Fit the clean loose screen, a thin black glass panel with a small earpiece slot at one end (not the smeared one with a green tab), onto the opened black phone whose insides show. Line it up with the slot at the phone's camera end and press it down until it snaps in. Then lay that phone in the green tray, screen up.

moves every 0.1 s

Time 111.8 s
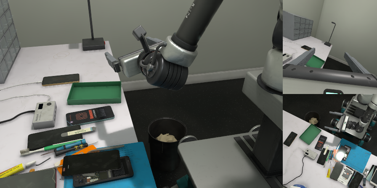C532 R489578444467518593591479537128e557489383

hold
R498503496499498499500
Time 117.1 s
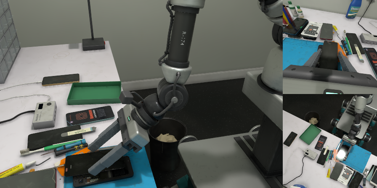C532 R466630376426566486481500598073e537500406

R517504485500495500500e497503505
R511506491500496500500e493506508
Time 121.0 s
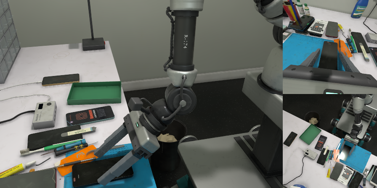C532 R470633372427566482476499597085e533503411

R500507500
R500504500
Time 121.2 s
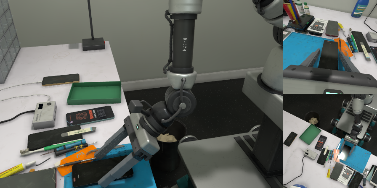C532 R471635372427566482476499597085e532504411

hold
hold
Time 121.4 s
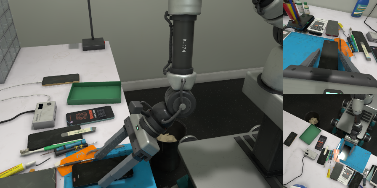C532 R471635372427566482476499597085e532504411

hold
R500500500500500500483
hold
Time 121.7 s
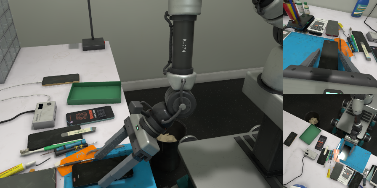C532 R471635372427566482476499597084e532504411

hold
hold
R500496500500501500500
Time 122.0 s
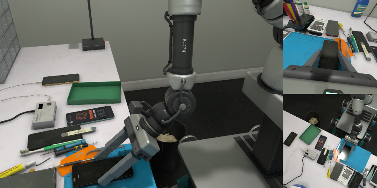C532 R471635372427566482476499597074e532504411

R500488500500501499500
R499474505500502498500
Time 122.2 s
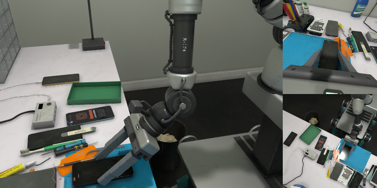C532 R471634372427566483476499597074e533503411

R497459515500502496500
R494456532500503496500
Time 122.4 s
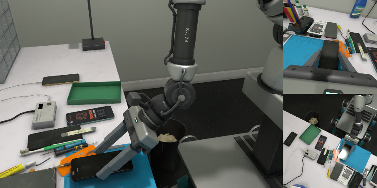C532 R470630373428567483477500597074e538497412

R491467551501504496500e528471542
R488483565501504496500e516489561
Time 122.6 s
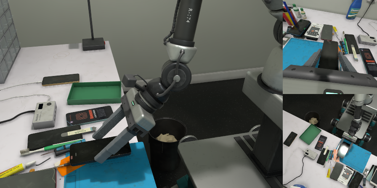C532 R469621381430570485480500598074e544491417

R487493572501504497500e510501574
R486496573500503498500e511508578
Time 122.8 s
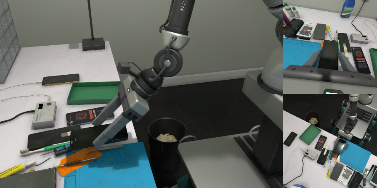C532 R466619394431572488482500598074e545490430

R486497575500504499500e514513579
R485498577500504500500e519518579
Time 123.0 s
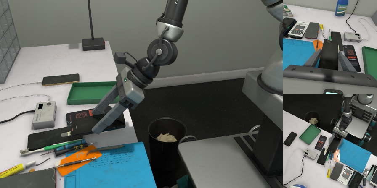C532 R465619403432572489483500599074e548492443

R485498578500504501500e524522577
R485498578500504503500e529527575
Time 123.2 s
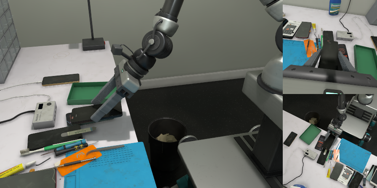C532 R462619416432573490486500599074e551495457

R485497579500504504500e533531572
R486498579500504504500e536535568
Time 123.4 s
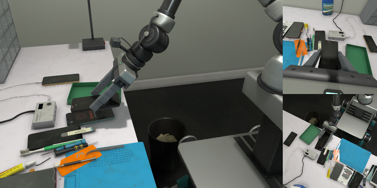C532 R459618433430571492489500599074e556500469

R486498579499504505500e538539563
R487504575499503505500e536545557
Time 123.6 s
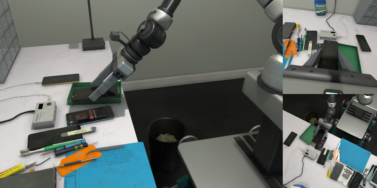C532 R457618444429570493490500600074e563507480

R487513570499503505500e531551551
R490520557500502504500e523551540
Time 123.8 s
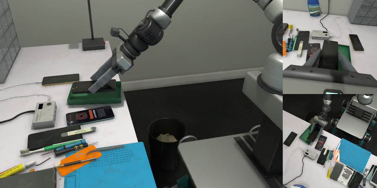C532 R454620460426567494492500600074e568515489

R493521539e515544529
R497516521e509530517
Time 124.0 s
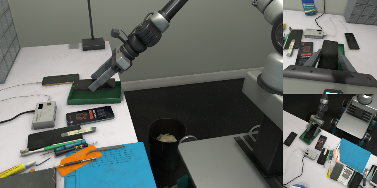C532 R452624468425566495493500600074e571523495

R499509508e503516508
Re502506503
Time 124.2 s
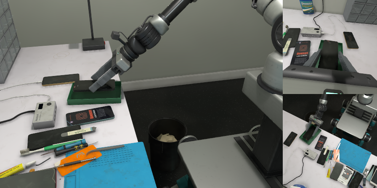C532 R452626470425566495493500600074e572527497

R500500500
R500500500
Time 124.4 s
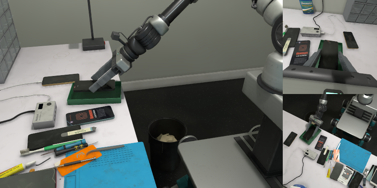C532 R452626470425566495494500600074e572527497

hold
R501503501
R503509503500501500500e505514507
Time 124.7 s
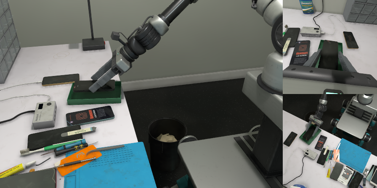C532 R452626470425566495493500600074e572527497

R504516504e507524511
R503522503
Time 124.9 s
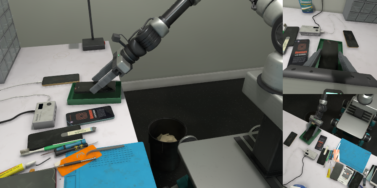C532 R452629471425566496494500600074e573531499

R502523501
R501518500e503524507
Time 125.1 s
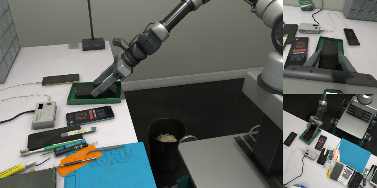C532 R453633471425566496494500600074e574536501

R500511500
hold
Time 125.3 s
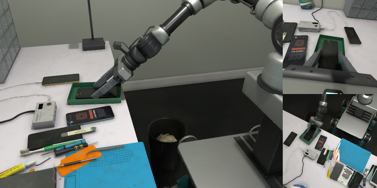C532 R453635471425566496494500600074e574540502

hold
R500501500
hold
hold
R500500500
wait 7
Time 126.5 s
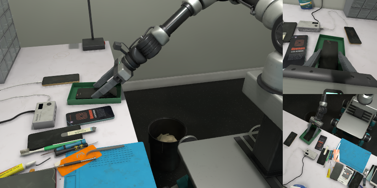C532 R453635471425566496494500600074e574540502

R500500500500500500510
hold
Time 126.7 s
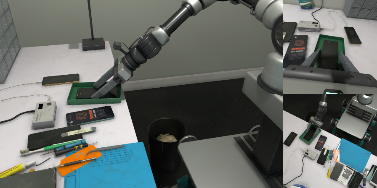C532 R453635471425566496494500600084e574540502

hold
hold
R500499500
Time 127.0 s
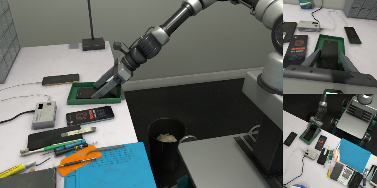C532 R453635471425566496494500600084e574540502

R501494500
R503486500
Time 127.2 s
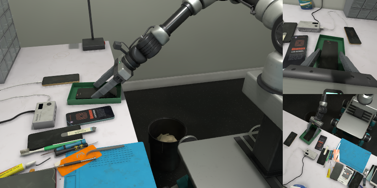C532 R453634471425566496494500600084e574539502

R509472501
R516461501
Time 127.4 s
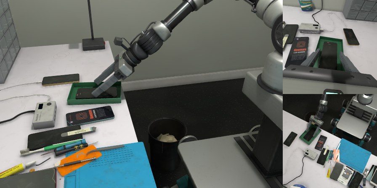C532 R455629471425566496494500600084e576536501

R525456501
R529460501
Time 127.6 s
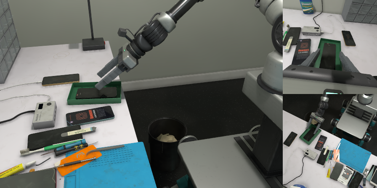C532 R459621472425566496495500600084e580527500

R525469501
R518480501
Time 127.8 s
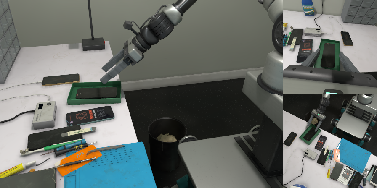C532 R463616472425566496495500600084e585520499

R509490500
hold
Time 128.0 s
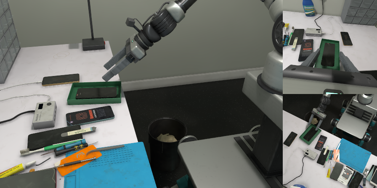C532 R465615472425566496494500600084e587518498

hold
hold
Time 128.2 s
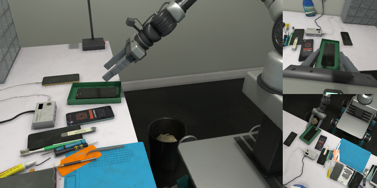C532 R465615472425566496494500600084e587517498

hold
hold
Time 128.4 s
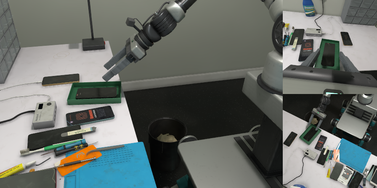C532 R465615472425566496494500600084e587517498

hold
hold
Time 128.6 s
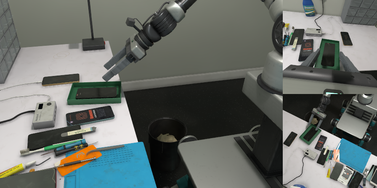C532 R465615472425566496494500600084e587517498

hold
hold
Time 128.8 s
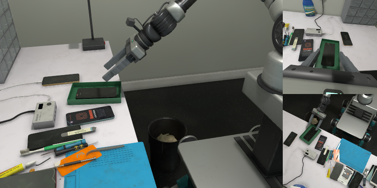C532 R465615472425566496494500600084e587517498

done
